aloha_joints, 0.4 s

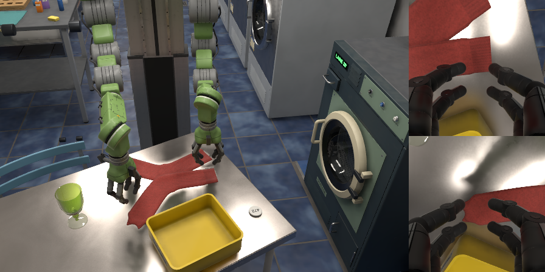R joints -9 33 42 21 141 117 4, 645 -110 101, 0 0 -100, -83 56 0, 29, tips 18 -23 147, 18 23 147, -18 23 147, -18 -23 147. L joints -3 -9 56 67 116 153 27, 494 175 101, -1 0 -100, 4 100 0, 29, tips 18 23 147, 18 -23 146, -18 -23 146, -18 23 146. Torso joints 678. Base. Camera 1536 78 1016, -79 6 -61, 8 100 0
[-0.048, -0.161, 0.982, 1.174, 2.024, 2.664, 0.464, 0.23, 0.018, 0.023, 0.147, 0.018, -0.023, 0.146, -0.018, -0.023, 0.146, -0.018, 0.023, 0.146, -0.159, 0.574, 0.724, 0.362, 2.457, 2.041, 0.064, 0.23, 0.018, -0.023, 0.147, 0.018, 0.023, 0.147, -0.018, 0.023, 0.147, -0.018, -0.023, 0.147, 0.678, 0.000, 0.000, 0.000]

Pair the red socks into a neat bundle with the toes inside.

[-0.043, -0.171, 0.987, 1.180, 2.024, 2.666, 0.459, 0.23, 0.018, 0.023, 0.147, 0.018, -0.023, 0.146, -0.018, -0.023, 0.146, -0.018, 0.023, 0.146, -0.164, 0.563, 0.738, 0.366, 2.450, 2.048, 0.064, 0.24, 0.018, -0.023, 0.147, 0.018, 0.023, 0.147, -0.018, 0.023, 0.147, -0.018, -0.023, 0.147, 0.678, 0.019, -0.056, 0.127]
